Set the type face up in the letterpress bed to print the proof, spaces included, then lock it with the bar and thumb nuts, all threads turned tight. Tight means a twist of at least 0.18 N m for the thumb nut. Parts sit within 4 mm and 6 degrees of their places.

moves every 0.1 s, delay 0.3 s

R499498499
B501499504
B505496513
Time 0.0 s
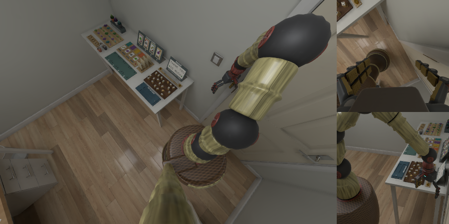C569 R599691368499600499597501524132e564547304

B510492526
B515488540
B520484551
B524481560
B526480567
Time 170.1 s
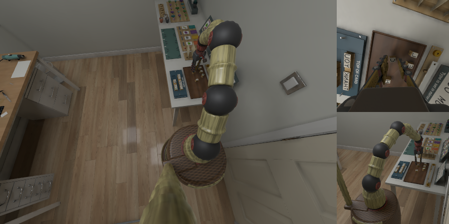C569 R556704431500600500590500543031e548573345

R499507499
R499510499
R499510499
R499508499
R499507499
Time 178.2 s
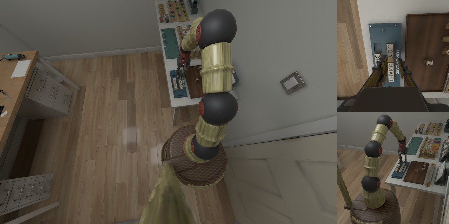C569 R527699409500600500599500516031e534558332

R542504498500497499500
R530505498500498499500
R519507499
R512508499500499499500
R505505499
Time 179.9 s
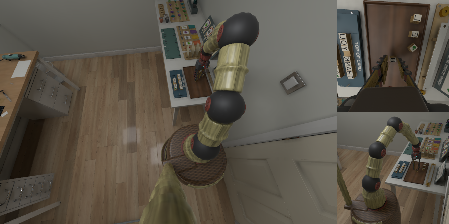C569 R560704409500600500597500523031e550561333

R499510499
R500509499
R500508499
R500507498
R499504498
hold
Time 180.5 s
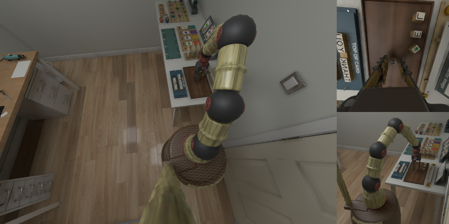C569 R560709408500600500597500523031e550564335

hold
hold
R500498499500500500485
hold
hold
hold
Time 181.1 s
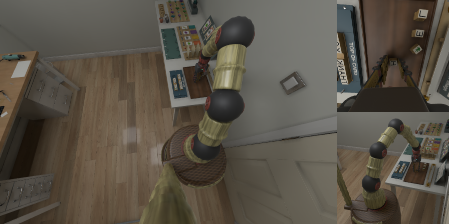C569 R560711408500600500597500523031e551565336

R499498499
hold
hold
hold
R500493499
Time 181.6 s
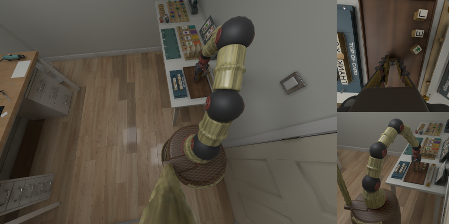C569 R560711408500600500597500523022e551565336

R500484499501500500490
R497475499
R493470499500501500500
R482473501500502498500
R466481503500502496500
R454489505500502494500
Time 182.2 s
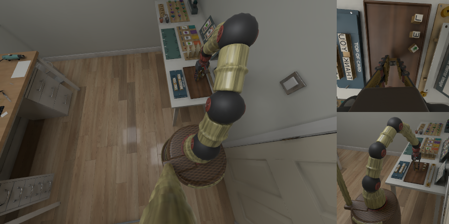C569 R559704408500600501597500523022e550561333

R448493505500502494500
R447496505501503494500
R447498505502503495500
R448500504502503495500
R449501504501503495500
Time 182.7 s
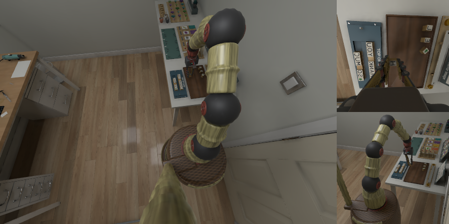C569 R539697411510600501598490519021e538558331

R456503504501502495500
R467504504501501497500
R478506502501501498500
R487507501501501499500
R493506500
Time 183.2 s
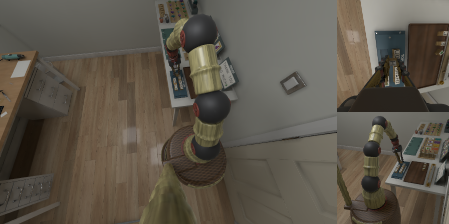C569 R513698414521598502597479514021e521562333

R497502500
hold
hold
hold
hold
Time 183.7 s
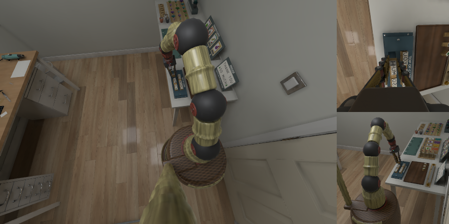C569 R507701414523597503597477512021e516565335

hold
R503499499
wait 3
R502502499
R502506500
R503508500
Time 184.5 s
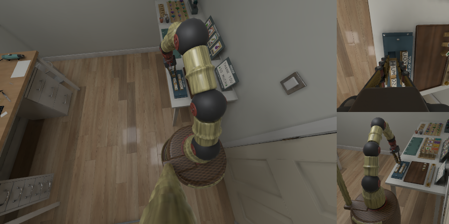C569 R507701414522597503597477512021e516565335

R503508499
R503506498
R503504499
R502503499
R502503499
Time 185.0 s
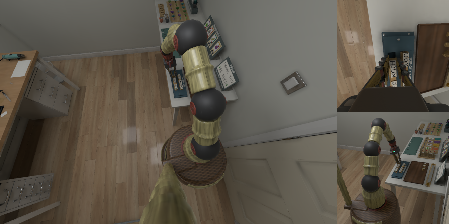C569 R508706414522597503597477512021e516567336

R502502498500500504500
R502501498499500508500
R503501498499500511500
R504502499499500512500
R504503499498500510500
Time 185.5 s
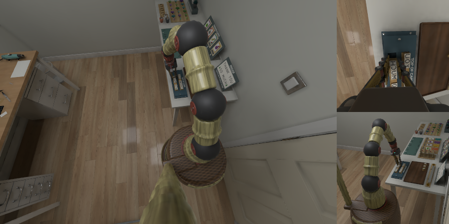C569 R509708414519598503597481512021e517568337

R504503499499500508500
R503501499500500504500
R502500499500500501500
R502500499
hold
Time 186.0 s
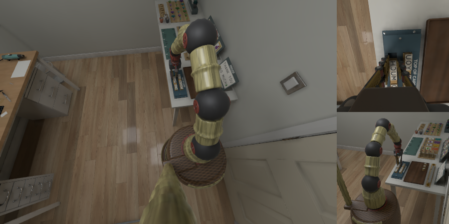C569 R509710414500600500599500512021e524568338

R502500499500500500510
hold
hold
hold
hold
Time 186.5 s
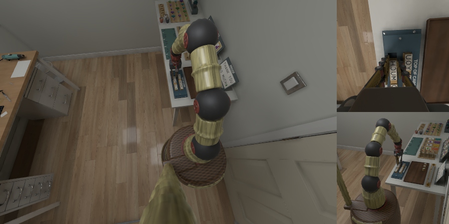C569 R509710414500600500599500512021e525568339

hold
R500497499
R500490498
R502482499500502500500
R510477500500509500500
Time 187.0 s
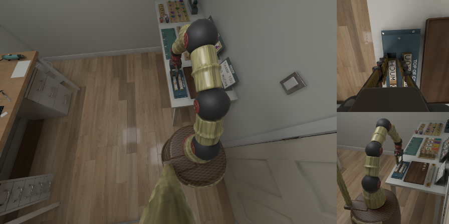C569 R510710414500600500599500512031e524568338

R520478501500518500500
R529485502500528500500
R536491502500534500500
R538495502500537500500
R538496503500537500500
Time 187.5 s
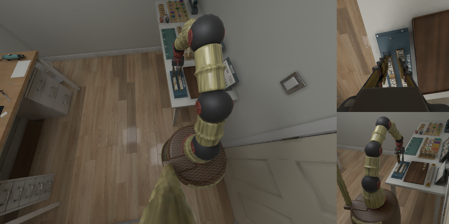C569 R515701415500600500600500493031e527563335

R538496503500537500500
R538497502500537500500
R537498502500537500500
R537498502500537500500
R537499502500537500500
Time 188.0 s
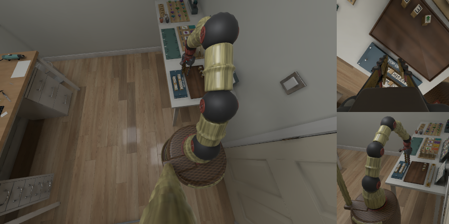C569 R535699416500600500571500430031e537562335

R537499502500537499500
R537500502500537499500
R537501503501537499500
R536502502501536500500
R533501502500534500500
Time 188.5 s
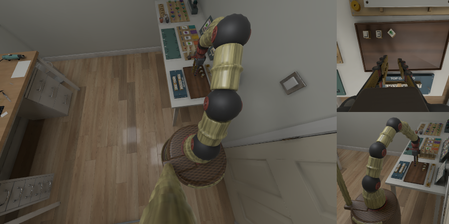C569 R556699418500600499509499400031e547563336

R527502501500528499500
R520504500500522499500
R514505500501515499500
R509506500501510500500
R504505499500505500500
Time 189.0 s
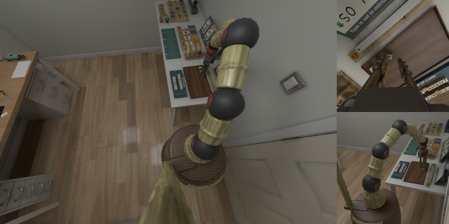C569 R573702420500600499450499414031e556567338

hold
hold
hold
hold
hold
